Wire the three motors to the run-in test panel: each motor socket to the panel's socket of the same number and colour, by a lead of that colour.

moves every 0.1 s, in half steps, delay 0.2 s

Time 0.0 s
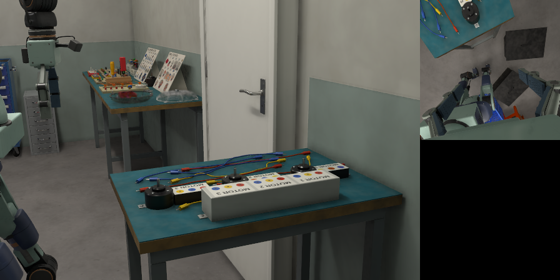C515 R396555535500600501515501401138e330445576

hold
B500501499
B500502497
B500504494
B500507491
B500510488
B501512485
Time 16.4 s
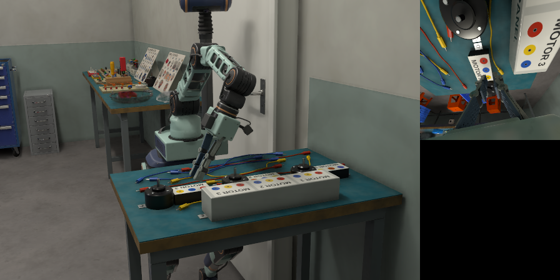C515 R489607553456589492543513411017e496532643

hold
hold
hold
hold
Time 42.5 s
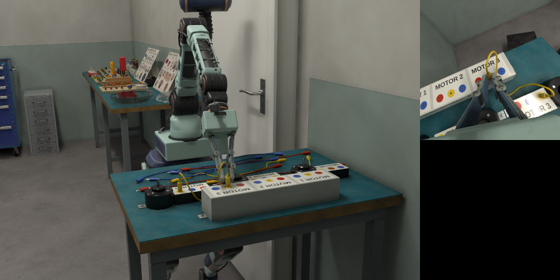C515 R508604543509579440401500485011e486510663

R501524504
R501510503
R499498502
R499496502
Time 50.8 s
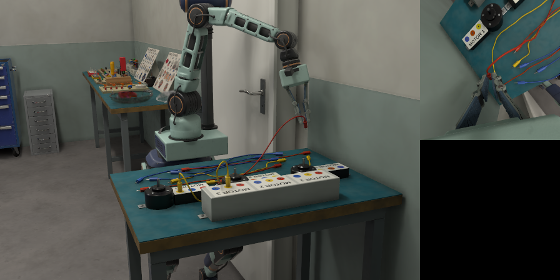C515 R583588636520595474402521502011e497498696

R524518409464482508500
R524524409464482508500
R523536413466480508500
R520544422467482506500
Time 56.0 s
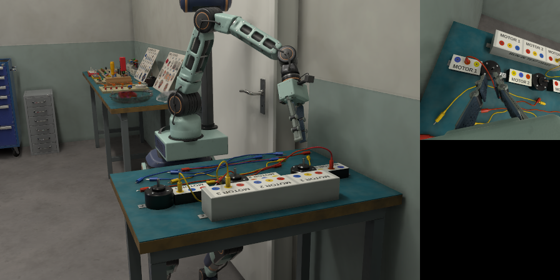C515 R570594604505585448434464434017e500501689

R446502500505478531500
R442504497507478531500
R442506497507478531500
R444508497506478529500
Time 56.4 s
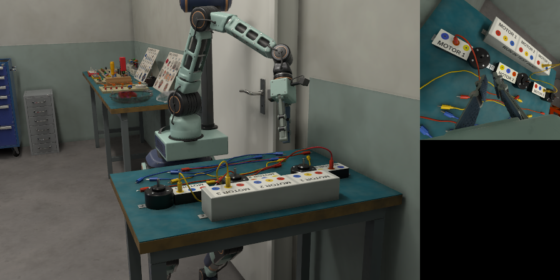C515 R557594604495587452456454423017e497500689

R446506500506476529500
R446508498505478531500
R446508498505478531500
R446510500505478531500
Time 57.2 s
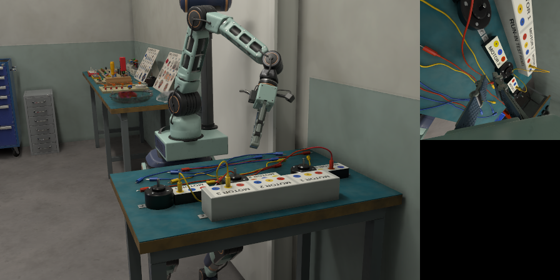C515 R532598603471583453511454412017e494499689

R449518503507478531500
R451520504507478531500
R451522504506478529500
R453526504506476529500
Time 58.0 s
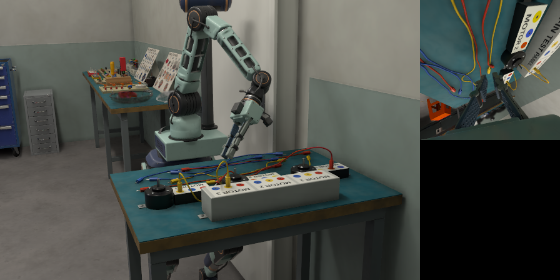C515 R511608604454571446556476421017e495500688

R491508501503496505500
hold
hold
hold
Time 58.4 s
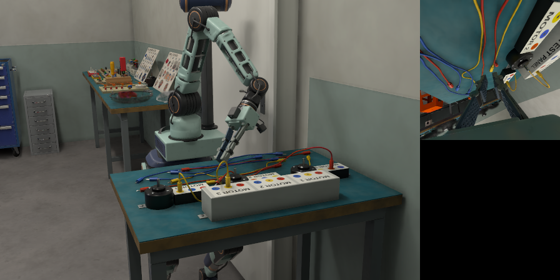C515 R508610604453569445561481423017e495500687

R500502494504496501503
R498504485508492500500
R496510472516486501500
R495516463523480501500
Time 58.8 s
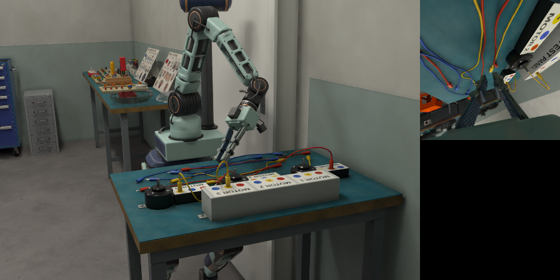C515 R508610602454571446563483424020e495500686

R494522458527476500500
R495526461525476499500e482510465
R496530467519482500500
R496530478513488500500
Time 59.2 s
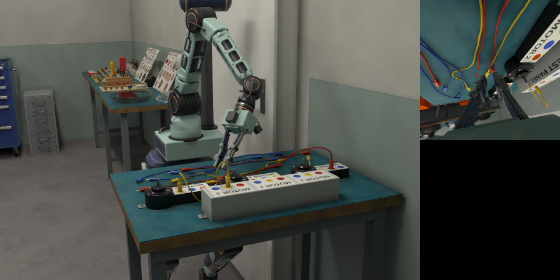C515 R507615594462580453575497434020e492502680

R497522489506492500500
R497512495
R498506499500500500500
hold
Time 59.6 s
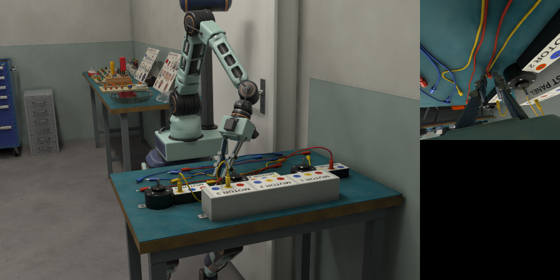C515 R506619591465583456579501438020e491504676

hold
R500500500500500500480
hold
hold
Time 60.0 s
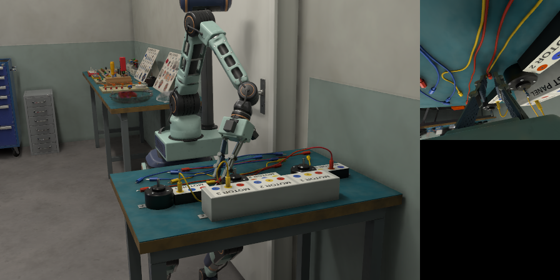C515 R506620591465583456579501438020e491504676

hold
hold
hold
hold
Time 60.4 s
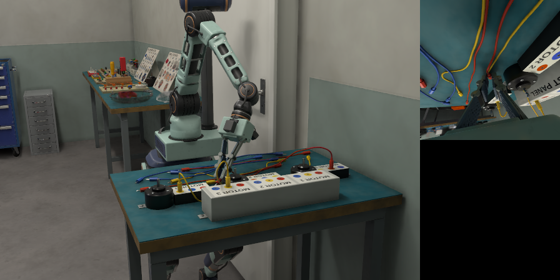C515 R506620591465583456579501438012e491504675

hold
R503488499499504496500
R505476497500508494500
R509462497500514487500
R514452494498522480500
R515446492497528476500
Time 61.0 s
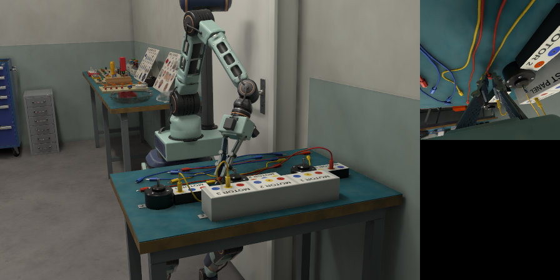C515 R507617591466584458576498435012e490503677

R518446491497530476500
R522448490499528475500
R524450491498530474500
R527452487498530474500
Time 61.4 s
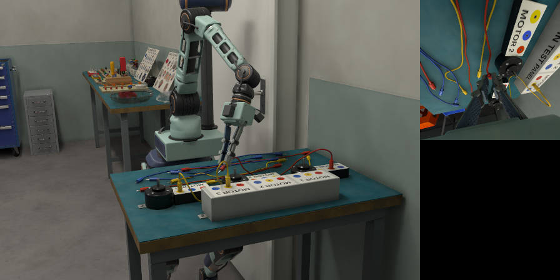C515 R511605589473589462559485421012e487501680

R529456486498530474500
R534460485498530474500
R536464484498528474500
R541466483498528474500
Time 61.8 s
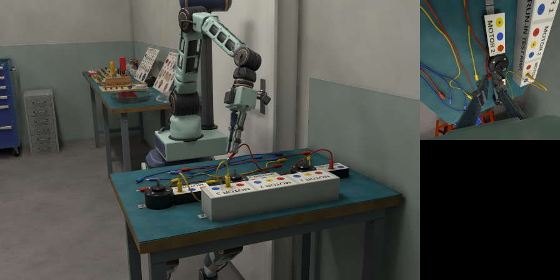C515 R517595586483593466536474410012e486501681

R543470484498530474500
R545476483498530474500
R548480481498530474500
R548484479498528474500
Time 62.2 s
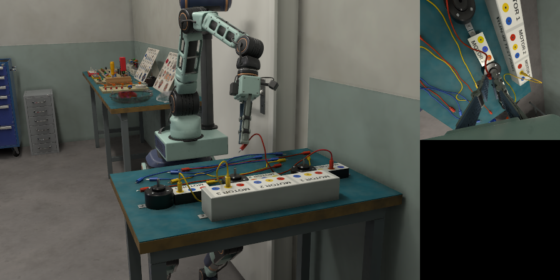C515 R527588583493594468509468406012e487502679

R550486480496530474500
R552492481496530474500
R552496481498528474500
R553496479496528474500
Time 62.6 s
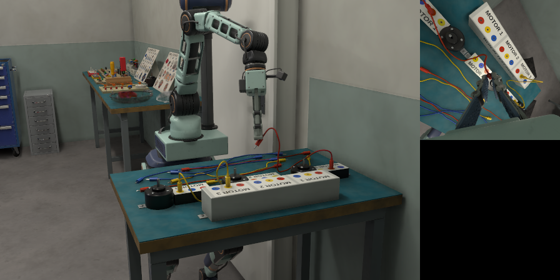C515 R536584579503594467485467407012e488503676

R554500481496530474500
R556500482496530474500
R555504479498530474500
R553506479498528472500
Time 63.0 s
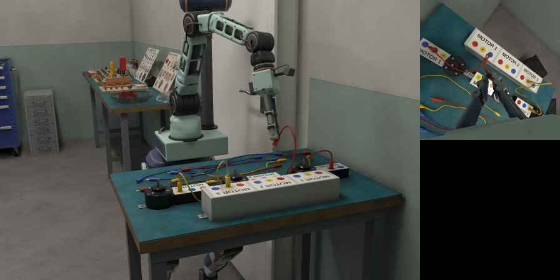C515 R549584574514592462455472415012e492505673

R552508481498528474500
R553512483496528474500
R554518481496530474500
R550524482498530474500
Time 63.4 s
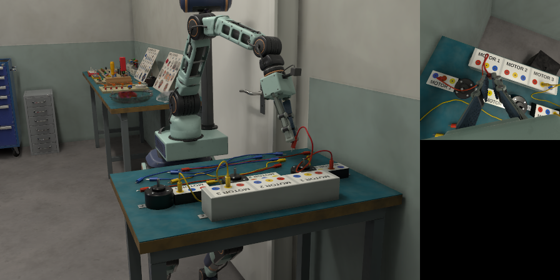C515 R561585570522588457433482428012e496508671

R545532485498528474500
R535538490496524478500
R526540491497518482500
R514532494499512489500
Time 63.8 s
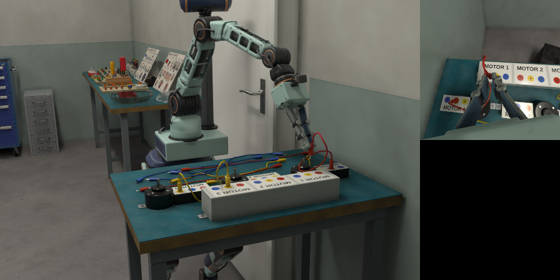C515 R571592566528582450416495445012e502510670

R507520498
R502510501
R502504501500500500500
hold
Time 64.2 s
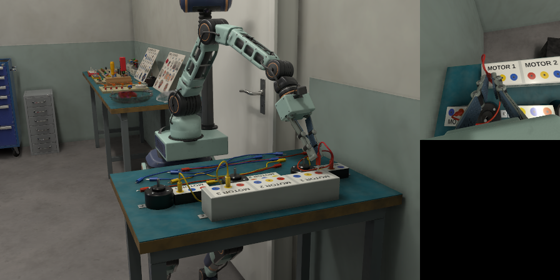C515 R574598565529580447412500452012e504512669

hold
R498506499498500499500
R497512497
R500510500498500499500
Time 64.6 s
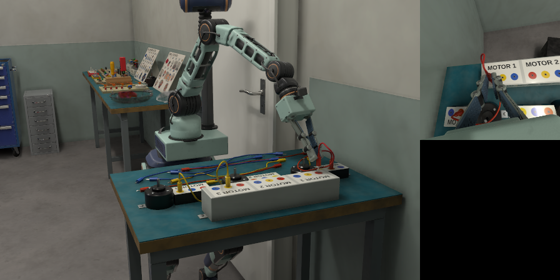C515 R574598565529580447412500452012e505512669

R505504504
R513498510
R519498514
R515500513
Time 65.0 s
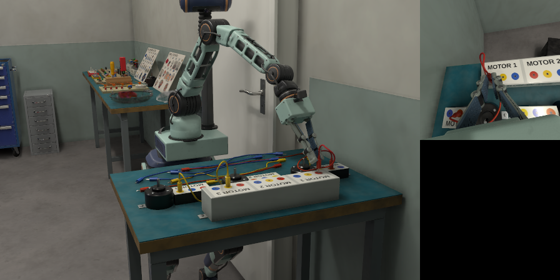C515 R575600566529579446412500452012e506512670

R508500509
R500494500
R494488494
R485488487
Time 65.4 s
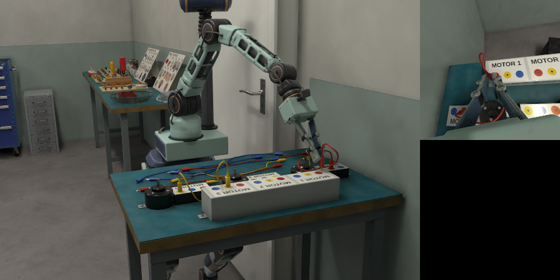C515 R577599568529579446412500452012e507511671

R481494486
R487498490
hold
hold
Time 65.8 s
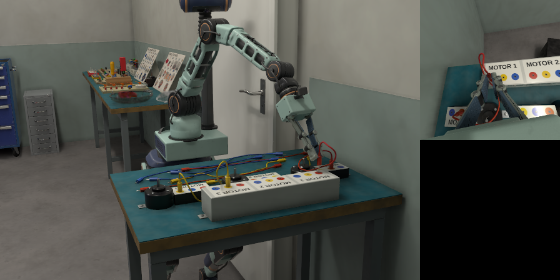C515 R574597565529579446412500452012e505511670

hold
R500504500
R501508498
R501512498501500498500
R500514500
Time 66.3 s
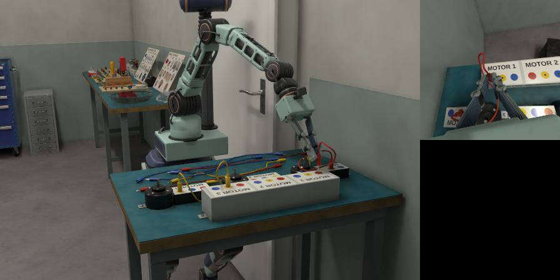C515 R574598565529579446412500452012e505511670

R500514500
R502516501
R502518501502500501500
R499524502
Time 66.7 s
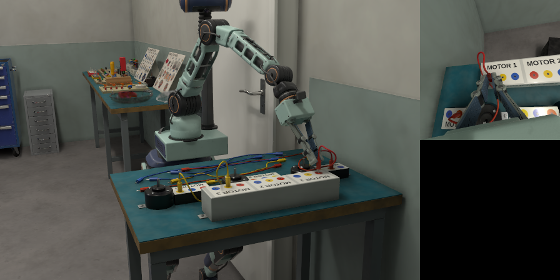C515 R574601565530579446412501452012e505512669

R499530502
R499532502
R499534502505500504500
R499532502
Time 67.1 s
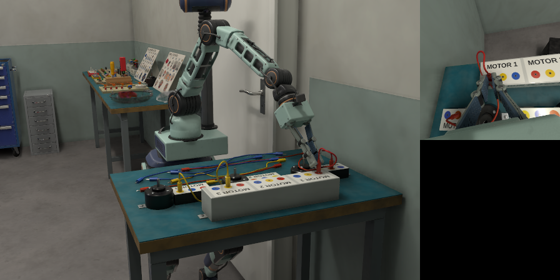C515 R574603565531578445412501452012e506513669

R498528506
R496530505
R499530504
R499526502
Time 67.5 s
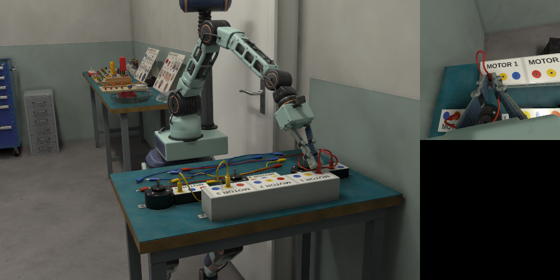C515 R574603565531578445412501452011e506513669

R499514502
R500502500
R499498502
hold
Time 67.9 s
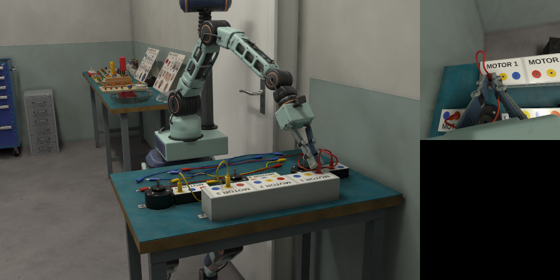C515 R574603565530579447412501452012e506513668

R499498502502500501500
hold
hold
R499500502500500500510
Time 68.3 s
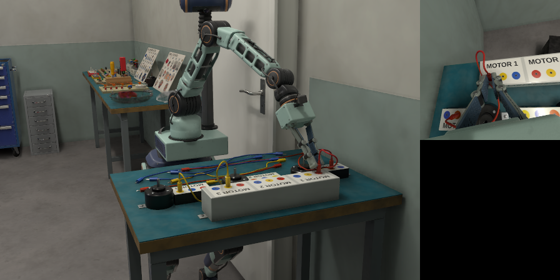C515 R574603565529580448412501452012e506513668

hold
R500498500
hold
R500498500
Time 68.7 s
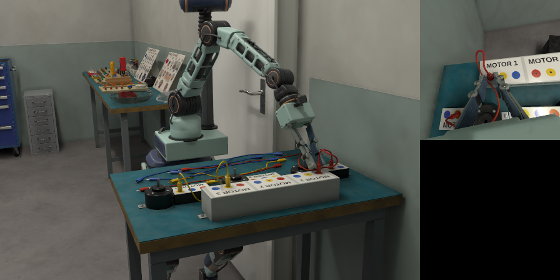C515 R574603565529580448412501452022e506513668

R499488504
R496474511504500501500
R497456522512504502500
R497444530520506504500
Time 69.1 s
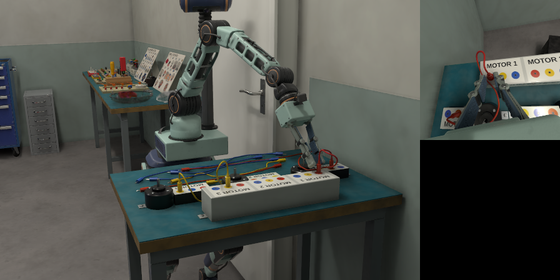C515 R574600566529581449412501452022e505512669

R499446544525508506500
R502454553532510506500
R510470562536510507500
R513486565536510507500
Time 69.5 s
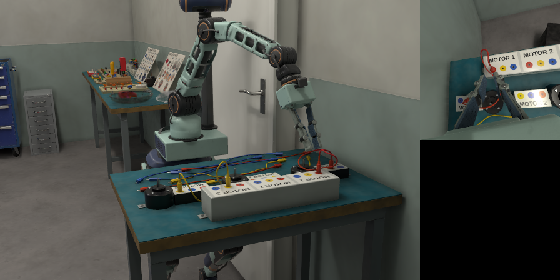C515 R574589575524590462410506458022e504511670

R515500567536510507500
R517510568536510507500
R520518565536510507500
R520524565536510507500
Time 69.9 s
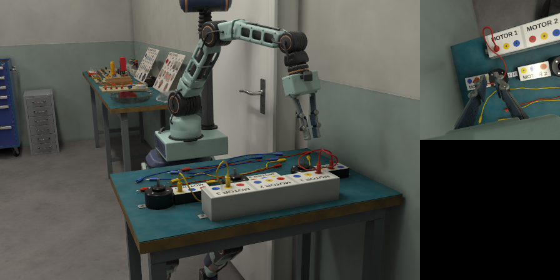C515 R577588590517597486406512467022e508515667

R518526562536510507500
R518528562536510507500
R518530562536510507500
R518530562536510507500
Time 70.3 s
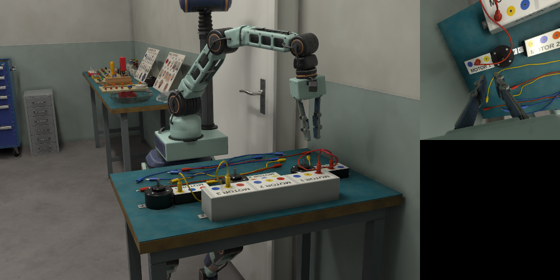C515 R581593603512599511404514478022e514522662

R518532562536510507500
R517534560536510507500
R515534559536510507500
R516536557534510506500
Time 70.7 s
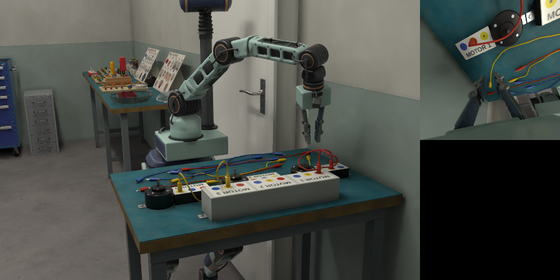C515 R584598615508594532402513487022e517528658

R514536555534510506500
R512534550530508505500
R508526536522506505500
R505516525514504502500
